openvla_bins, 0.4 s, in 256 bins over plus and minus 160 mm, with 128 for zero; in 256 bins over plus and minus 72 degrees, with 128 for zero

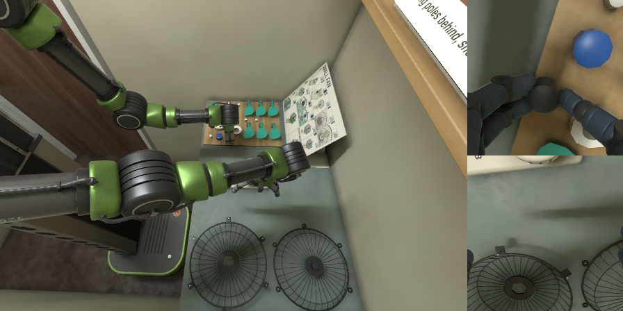R 78 122 728, -1 51 86, 100 3 -1, 126, tips 0 -75 146, 12 74 147, -12 74 147. L -25 -86 1013, 1 56 83, -18 -82 55, 19, tips 0 19 145, 12 -17 146, -12 -17 146. Base. Camera 877, 0 -51 -86

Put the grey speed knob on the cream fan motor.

128 128 128 128 128 128 255 128 128 128 128 128 128 128 128 128 121 183 86 127 132 135 9 128 128 128 128 128 128 128 128 128 128 128 128
